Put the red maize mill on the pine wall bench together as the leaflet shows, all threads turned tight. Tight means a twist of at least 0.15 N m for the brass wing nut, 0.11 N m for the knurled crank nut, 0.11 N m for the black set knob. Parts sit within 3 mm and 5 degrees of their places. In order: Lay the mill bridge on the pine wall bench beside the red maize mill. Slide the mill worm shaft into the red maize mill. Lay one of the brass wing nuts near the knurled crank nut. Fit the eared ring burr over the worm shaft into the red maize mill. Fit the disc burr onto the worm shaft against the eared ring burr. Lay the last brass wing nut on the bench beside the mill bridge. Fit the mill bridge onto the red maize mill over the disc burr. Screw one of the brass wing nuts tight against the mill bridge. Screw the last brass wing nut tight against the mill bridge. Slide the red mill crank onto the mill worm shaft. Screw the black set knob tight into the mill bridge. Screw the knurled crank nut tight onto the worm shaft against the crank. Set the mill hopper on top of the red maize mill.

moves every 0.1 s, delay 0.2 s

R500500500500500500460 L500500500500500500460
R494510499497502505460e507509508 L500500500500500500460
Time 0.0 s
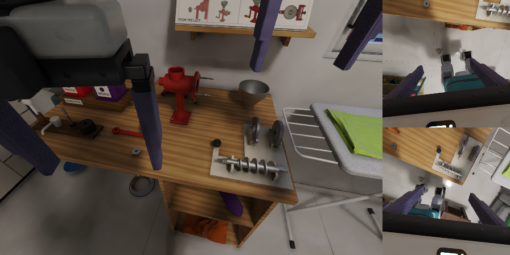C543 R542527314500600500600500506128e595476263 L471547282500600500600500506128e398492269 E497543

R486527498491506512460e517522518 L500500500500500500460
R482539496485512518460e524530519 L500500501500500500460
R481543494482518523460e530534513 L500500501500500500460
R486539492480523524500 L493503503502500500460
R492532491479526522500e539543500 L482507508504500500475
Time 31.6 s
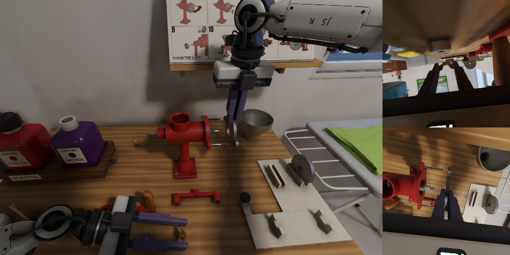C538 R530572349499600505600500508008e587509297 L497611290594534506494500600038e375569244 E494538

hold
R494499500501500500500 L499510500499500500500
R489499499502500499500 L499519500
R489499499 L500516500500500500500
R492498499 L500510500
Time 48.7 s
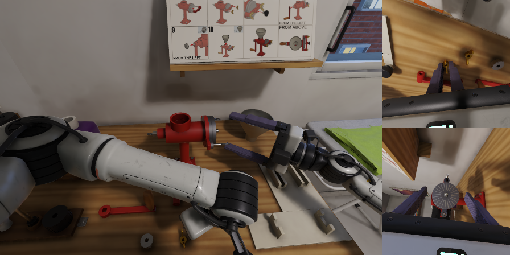C538 R528578348415502552500600496104e622582248 L505619302483594530413500450016e443544295 E494538

hold
hold
L500498499
L502489497
L503478494500501501500
L498471492499508503500
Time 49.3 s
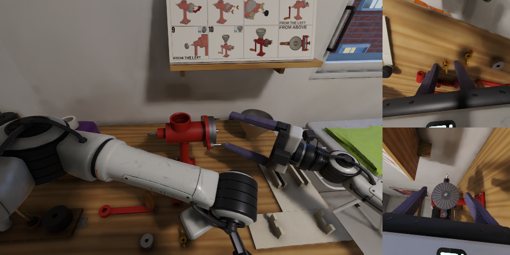C538 R528578348415502552500600496104e622582248 L504619302483594529414500450044e443543295 E494538

L491468493498516505500
L482474496496523507500
L476481498495528508500
L474485499495531509500
L473485499495531509500
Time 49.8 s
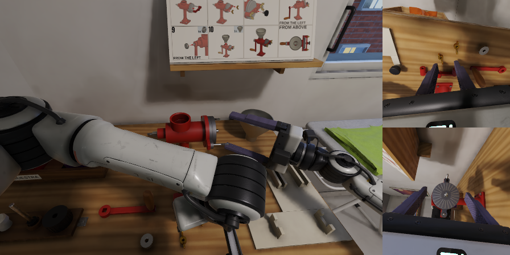C538 R527578348415502552500600496104e622582248 L500604299484594530403491476044e436533295 E494538

L473486500495531510500
L474486500495531510500
L475486499495531510500
L475486499495531510500
L476486500496531510500
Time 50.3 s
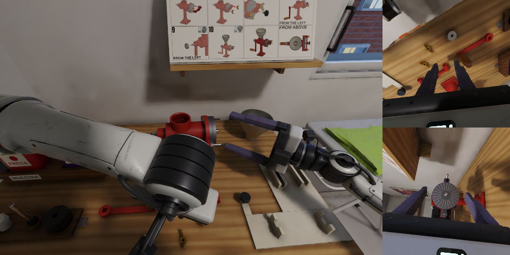C538 R528578348414502552500600496104e622582248 L485596299486594531410475535044e420526291 E494538

L476486500496531510500
L476486500496530510500
L476487500496530510500
L477487500496531510500
L477486500496531510500
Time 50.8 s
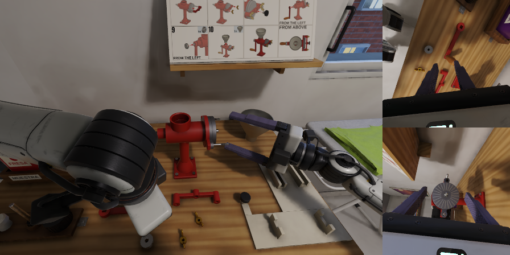C538 R528578348414502552500600496104e622582248 L472588298487594532450466580044e404522284 E494538

L477487499496531510500
L477487500496531510500
L476487500496531511500
L476487500497531510500e476497477
L476487500497531510500e476499476
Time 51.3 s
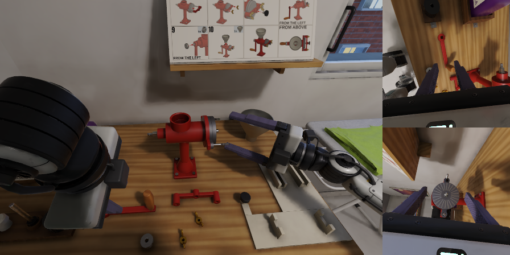C538 R528578348414502552500600496104e622582248 L459581298489594532509469594044e390521274 E494538

L476487500497531510500e477500475
L475488500497532510500
L474487500498532510500
L473486499498531510500
L472486499498531510500
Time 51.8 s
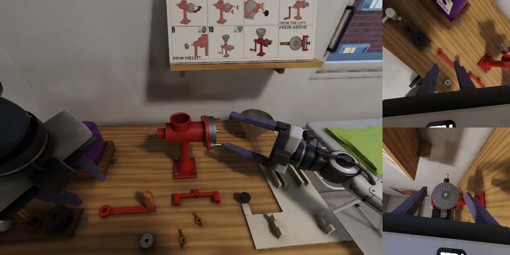C538 R527578348414502552500600496104e622582248 L445574298492594533566480572044e377522259 E494538

L471485499498532509500
L471485499498531509500
L475487499498526508500
L481491500499520506500
L490495500500511503500
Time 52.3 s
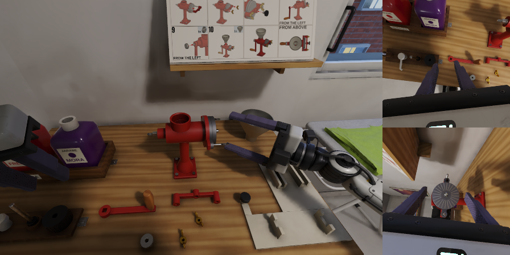C538 R528578348414502552500600496104e622582248 L430566297496594534597495524044e368526242 E494538

L497499500500504502500
L500500500
hold
R501501499499500499460
R505504496499499493460e509487499
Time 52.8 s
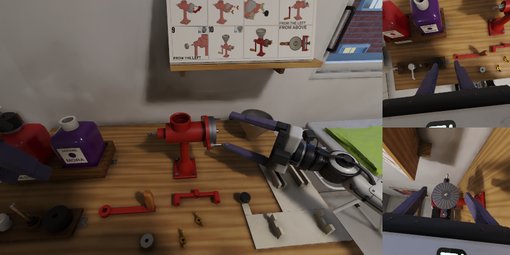C538 R527578348415502552500600496104e622582248 L426564297497594534600500510044e367527240 E494538

R510509492499498485460e516475499
R514513487499498478460 L500500500
R515516483499498473468
R511518482499497472500
R504521482498496472500
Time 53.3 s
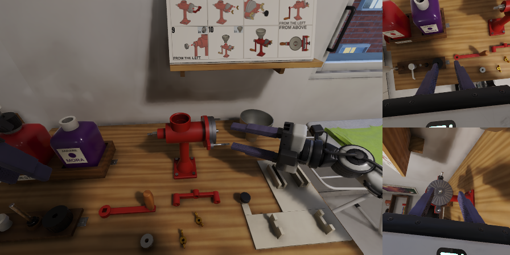C538 R532583344417525550526596495064e632564248 L426564297497594534600500510044e367527240 E494538

R494524482498495472500
R485525482498495471500
R477524483498496471500
R472522484498496471500
R469520484498495471500
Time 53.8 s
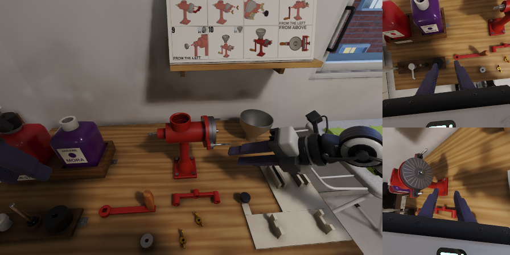C538 R529595333438566542572569497042e627563261 L426564297496594534600500510044e367527240 E494538

R467519484498495471500
R466517484498495471500e428503562
R466515484498495472500e425494553
R471511486499496476500e434484541
R477508489499496482500e449478528
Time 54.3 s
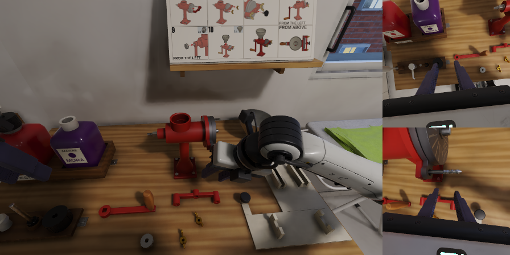C538 R511605325478591536597522503042e592569294 L426564297496594534600500510044e367527240 E494538

R488505494499498490500e473483515
Re492494504
hold
hold
R499514505e505496500
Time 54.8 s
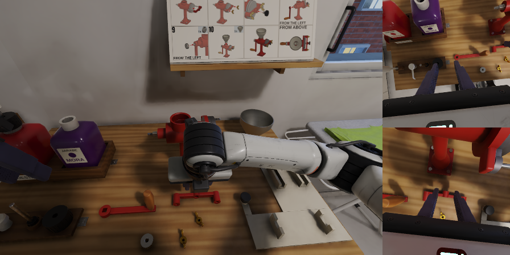C538 R504608321498594535600500507042e578563301 L426564297497594534600500510044e367527240 E494538

R499526509e507498499
R500527510499500501500e505505497
R500521507e503507497
R500511504
hold
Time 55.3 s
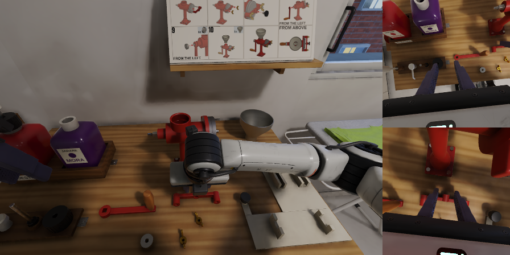C538 R503618324497594533600501507042e580564301 L426564297497594534600500510044e367527240 E494538

hold
hold
R500500500500500500460
R500500500500500500460
R500500500500500500460
R500500500500500500470
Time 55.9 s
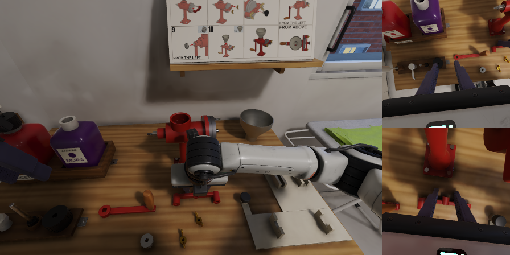C538 R503619325497594534600501507040e580564300 L426564297497594534600500510044e367527240 E494538

hold
hold
R500494500
R500484500
R507474499500505500500
R522468497499513500500e510480503
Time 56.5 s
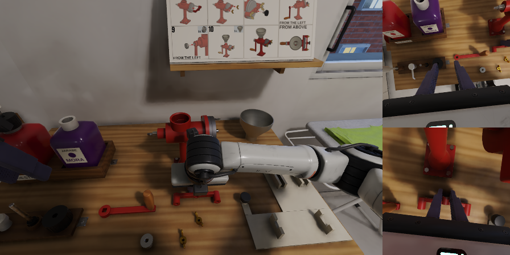C538 R503616325497594534600501507020e580562301 L426564297497594534600500510044e367527240 E494538

R536468496498520500500e521468502
R544471495497525500500e529460499
R546474494497527500500e531458495
R545475496498528500500e529456492
R541476500498528500500e523456490 Le500501500
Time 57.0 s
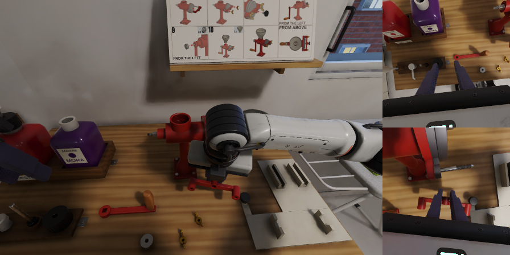C538 R522601323508595530595502470020e591546301 L426564297497594534600500510044e367527240 E494538

R535477506498528500500e515464491
R527479512498529500500e505469494
R520481518499529499500e498474498
R513483525501528498500e489476502
R506484530501527498500e480475505
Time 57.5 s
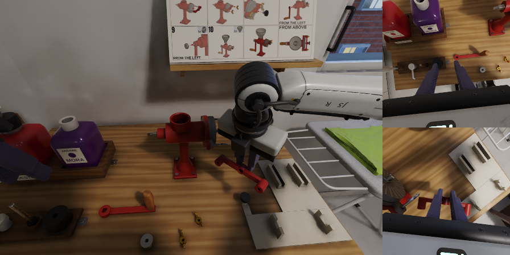C538 R539589327522596519566500425020e598527297 L426564297497594534600500510044e367527240 E494538

R501485535502527498500e472479508
R498485537502527498500e468485509
R497487534502525498500e466486508
R498489529502520498500e469489506
R498493519502513499500e479495504
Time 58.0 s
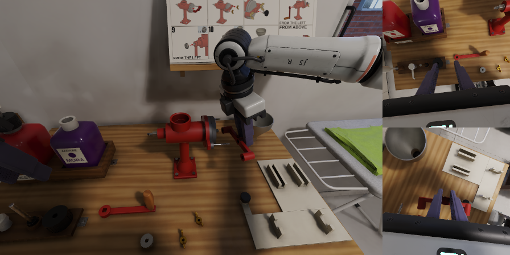C538 R540581345532595506520499402020e582517301 L426564297496594534600500510044e367527240 E494538

R499497508
R500499502501501500500
hold
R500499500
R499499500
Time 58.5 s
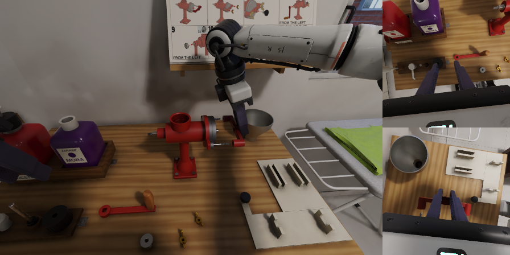C538 R540579350534594503508501400020e577515302 L426564297497594534600500510044e367527240 E494538

R497499500501499501500
R494499500
R491499500
R486499499
R483499498
R480499499
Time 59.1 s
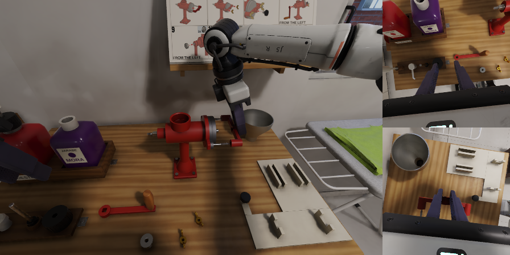C538 R537579350533594504509502400020e574515303 L426564297497594534600500510044e367527240 E494538

R480499499
R482499499
R485499499
R490500500
R493500500
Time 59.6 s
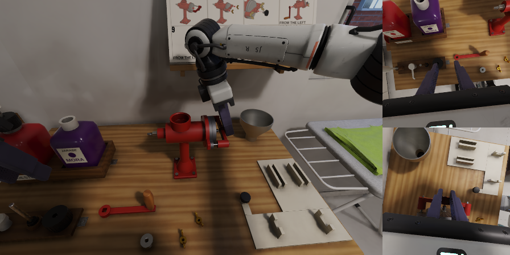C538 R527579349533594504509501400020e566516304 L426564297497594534600500510044e367527240 E494538

hold
hold
R498499500501500503500
R501499501501500504500
R502499501
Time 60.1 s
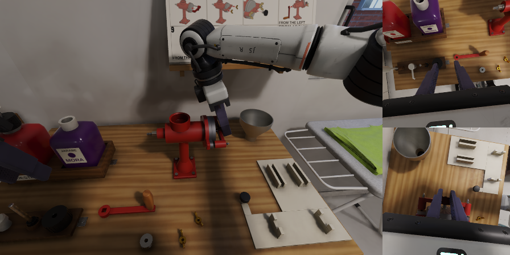C538 R527579349534594504509501400020e566516304 L426564297497594534600500510044e367527240 E494538

hold
hold
R502499501
R502498501
R497498500
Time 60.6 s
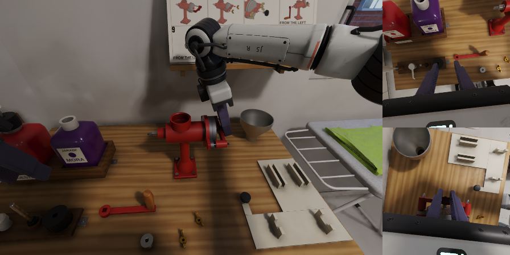C538 R527579349531595505509502400020e569516304 L426564297497594534600500510044e367527240 E494538

R492498500
R493499500
R494499500
hold
hold
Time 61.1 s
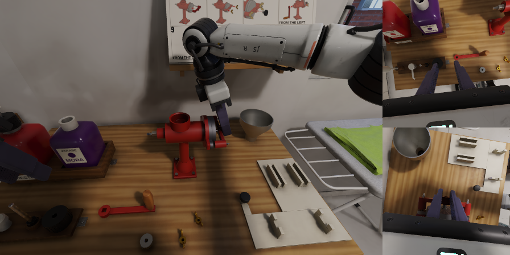C538 R527579349532595505508502400020e567516304 L426564297496594534600500510044e367527240 E494538

R498499500
R503499501
R510499501
R516499502501500501500
R519499502501501502500
R518499502500501502500
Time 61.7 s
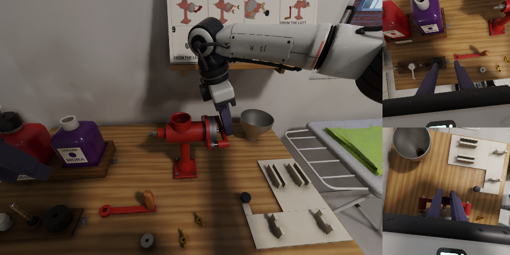C538 R531579350530595505509503400020e572515303 L426564297497594534600500510044e367527240 E494538

R515499502
R511499501
R506499500
hold
hold
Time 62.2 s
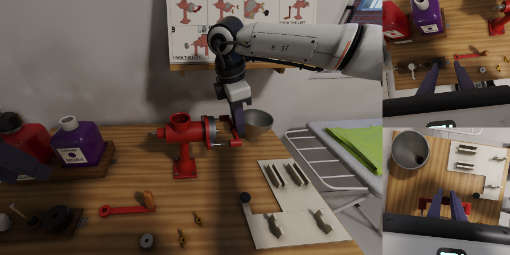C538 R537579350529596505508503400020e578516302 L426564297497594534600500510044e367527240 E494538

R502500500500500501500
R504500500500501502500
R499500499
R491500499
R486499499
R486499499
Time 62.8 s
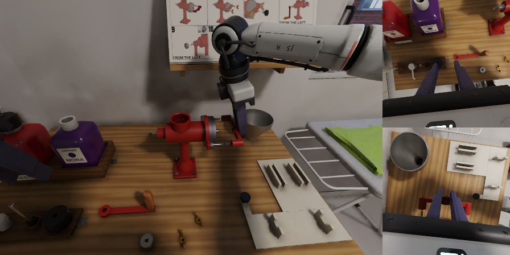C538 R537579350527596505507503400020e578516302 L426564297497594534600500510044e367527240 E494538

R487499499
R488499499
R487499499
R487499499
R487499499
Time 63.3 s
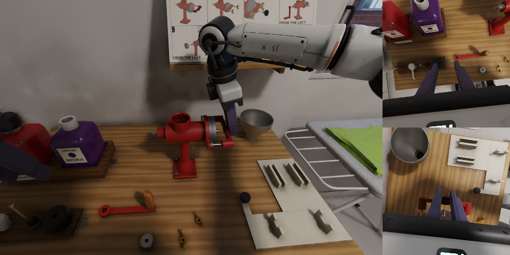C538 R530579350527596505507503400020e573516303 L426564297497594534600500510044e367527240 E494538

R488500499
R492500499
hold
hold
R494500500500499504500
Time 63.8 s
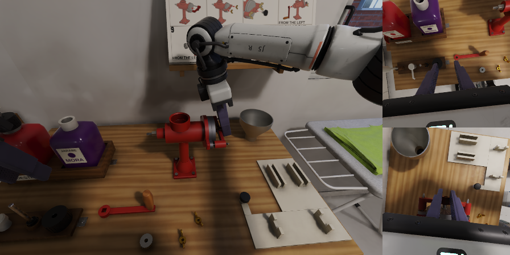C538 R526579349529596505507503400020e569516304 L426564297496594534600500510044e367527240 E494538

R495501500500499506500
R495500499
R493500498
R492500500
R491500501
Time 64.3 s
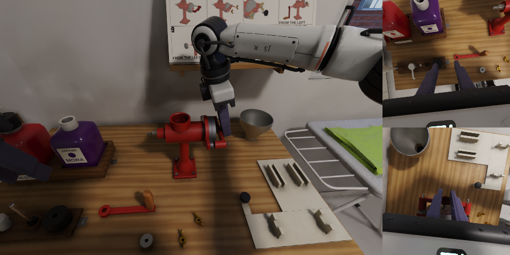C538 R526580349525597505507503400020e571516303 L426564297497594534600500510044e367527240 E494538

R491500500
R490500498
hold
R494499500
hold
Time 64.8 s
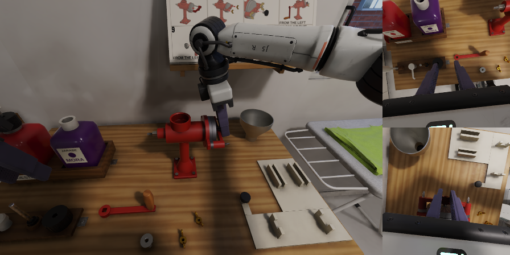C538 R525580349525597505507503400020e570516304 L426564297497594534600500510044e367527240 E494538

hold
hold
R499499500500500500500
hold
hold
hold
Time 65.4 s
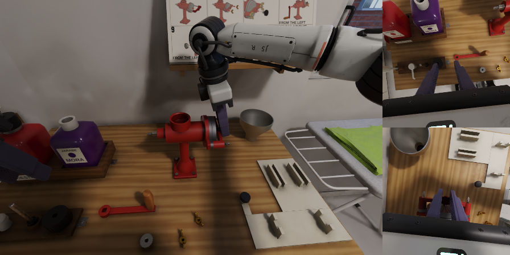C538 R526580349525597505507503400020e571516304 L426564297497594534600500510044e367527240 E494538

R500499500
hold
hold
hold
R500500500500500500525
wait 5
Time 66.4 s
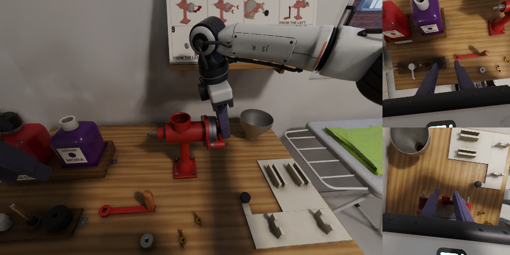C538 R525580349525597505507503400045e571516304 L426564297497594534600500510044e367527240 E494538

R500498500
R500488500500500501500
R501478496500499501500
R505473483501494500500e514479490
R508476469501488500500e525474485
R506485457500483500500
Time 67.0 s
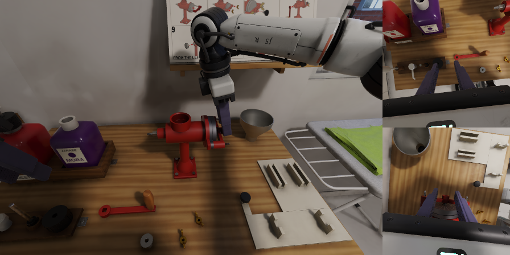C538 R526573348524597506509503400045e574511301 L426564297497594534600500510044e367527240 E494538

R501497452499478500500
R490511454497474501500
R481522458495472502500
R476531463493471503500
R473534466493472503500
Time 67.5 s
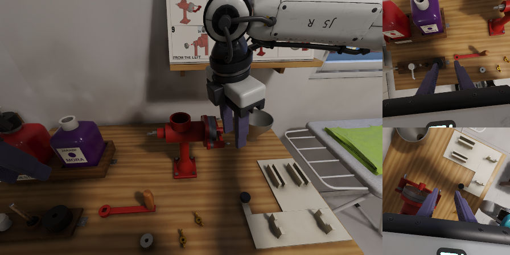C538 R525571325519597514547503412045e585508297 L426564297497594534600500510044e367527240 E494538

R472535468493472503500
R471535469494473503500e486516510
R471536470494473503500e484517510
R472536469493473503500
R472535469494473503500
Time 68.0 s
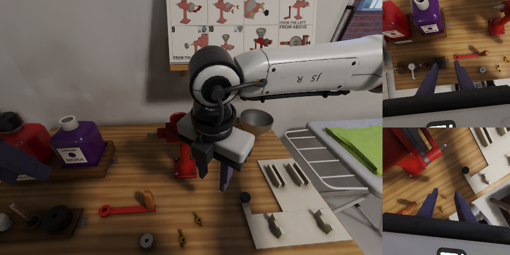C538 R510590307508599510585499448045e579518302 L426564297497594534600500510044e367527240 E494538

R473533470494474503500
R478528475495478503500
R484521482496483503500
R491511490498491502500
hold
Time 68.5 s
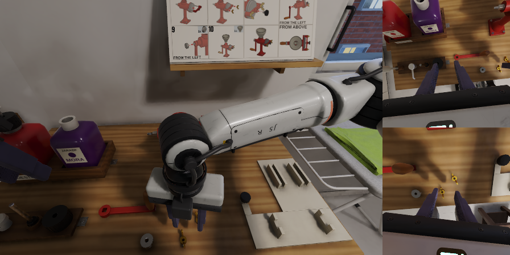C538 R497607291501600501600499492045e568529306 L426564297497594534600500510044e367527240 E494538

hold
R500502500
R500513500500501500500
R500525500500501499500
R499526500500501499500
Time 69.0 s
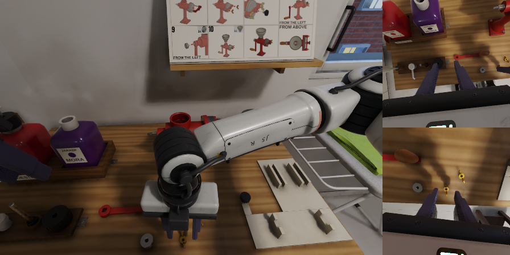C538 R495610290499600500600501497045e568531307 L426564297497594534600500510044e367527240 E494538

R499520500
R500511500
hold
hold
hold
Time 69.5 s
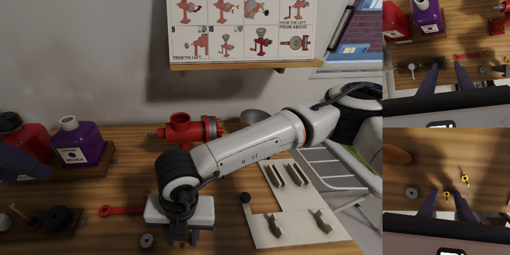C538 R495620289500600500600500496045e566536307 L426564297497594534600500510044e367527240 E494538

R500500501500500500460
R500500500500500500460
R500500500500500500460
hold
R500500500500500500463
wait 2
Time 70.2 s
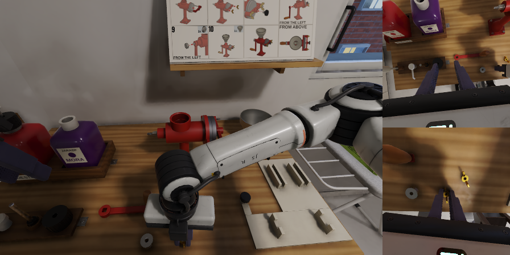C538 R495620290500600500600500496015e566536307 L426564297497594534600500510044e367527240 E494538

hold
R500494500
R500484500
R504474505498503503500
R510467512493507509500
R517465520489511514500e560496487
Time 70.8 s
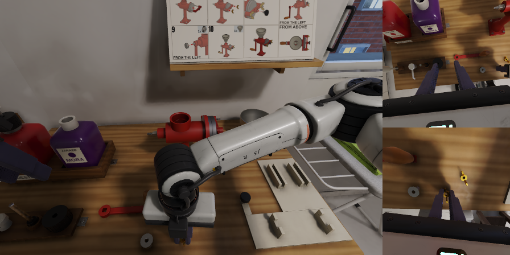C538 R496614290498600499600501494015e569533307 L426564297497594534600500510044e367527240 E494538

R521466526487513517500
R522467528486514518500
R522468529486515519500
R522467529486515519500
R522466530486515519500
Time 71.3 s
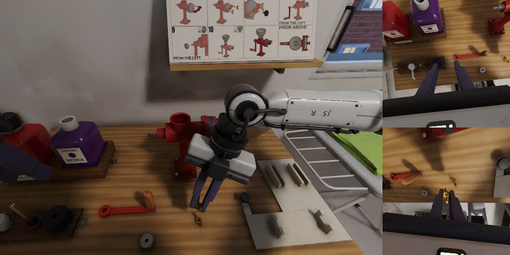C538 R506595304465591480590528467015e602536295 L426564297497594534600500510044e367527240 E494538

R522466530486515519500
R522466531486515519500
R522467532486515519500
R521469534486514519500
R519475536485514519500
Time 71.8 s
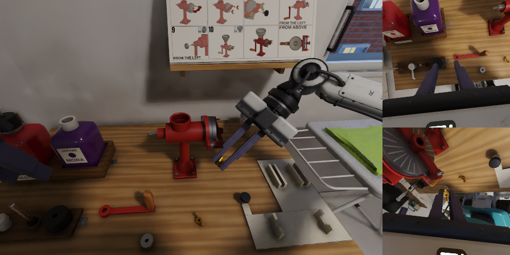C538 R519576321428565474562543435015e617542283 L426564297497594534600500510044e367527240 E494538

R517482540485514519500e500510499
R513491543486513519500
R508502547486512519500
R504513549487510519500
R501520548488509518500
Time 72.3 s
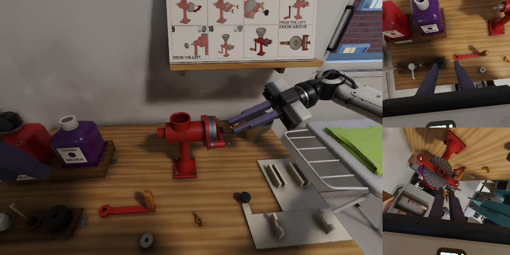C538 R527568344406528482528537412015e614549285 L426563297497594534600500510044e367527240 E494538

R499521543490508515500
R498518535492506511500
R498513523495504507500
R498506510497502503500
hold
